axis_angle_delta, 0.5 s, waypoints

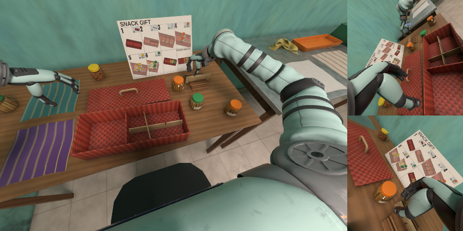R 575 -274 152, -2 5 -100, 93 36 0, 26, tips 13 20 104, 18 59 105, 4 59 105. L 451 220 252, 0 0 -100, -57 82 0, 56, tips 13 -5 104, 18 -74 106, 3 -73 105. Base. Head -17 52. Camera 134 -22 543, 48 -18 -86, -29 -96 4

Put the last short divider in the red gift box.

right position: 5.3 -7.2 -1.2; rotation: -0.13 0.00 -0.99 22.3; gripper: 2.6; thumb: 0.0 0.0 0.0; index: 0.0 0.0 0.0; middle: 0.0 0.0 0.0
left position: 0.0 0.0 0.0; gripper: 5.6; thumb: 0.0 0.0 0.0; index: 0.0 0.0 0.0; middle: 0.0 0.0 0.0
base: 0.0 0.0 0.0
